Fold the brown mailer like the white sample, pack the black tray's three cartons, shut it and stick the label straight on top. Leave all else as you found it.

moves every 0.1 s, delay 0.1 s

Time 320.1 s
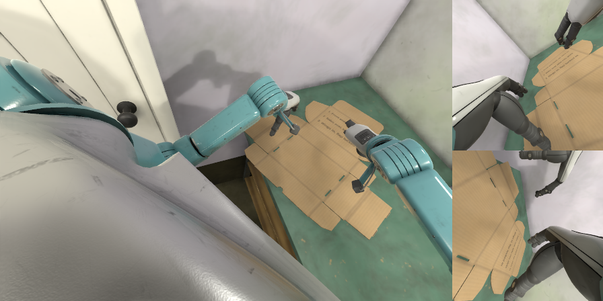C559 R595624330550585517472497596096t515487623i521606624m504606625e593582229 L547626357507599509436512424096t515512623i521394624m504394625e466606305 E544559

R485499499494506519500e497497507
R491500500495501513500e497498506
R496499501496498509500e497498505
R499500500497497505500e498499504
R499500500498497503500
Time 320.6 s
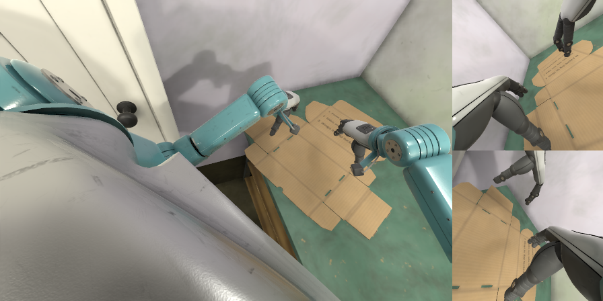C559 R589625329524597506479499598096t515487623i521606624m504606625e592581232 L547626357507599510436512424096t515512623i521394624m504394625e466606305 E544559

hold
R500499501
hold
hold
hold
R500503500e497506500 L500503500
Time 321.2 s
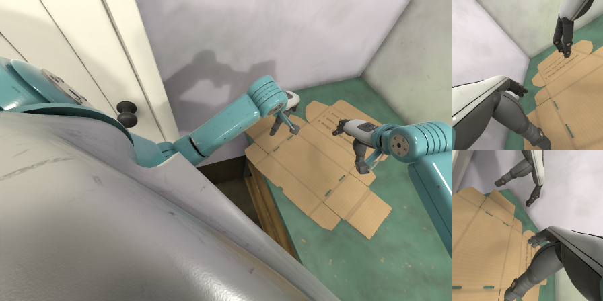C559 R588625329522597505477500597096t515487623i521606624m504606625e592581232 L547626357507599510436512424096t515512623i521394624m504394625e466606305 E544559

R500509500e493517500 L500509500e504511494
R500516500e492526500 L500516500e507519490
R500517500e492527501 L500516500e508521490
R500511500e493521501 L500510500e507515492
R500503500e494510500 L500503500e505506494
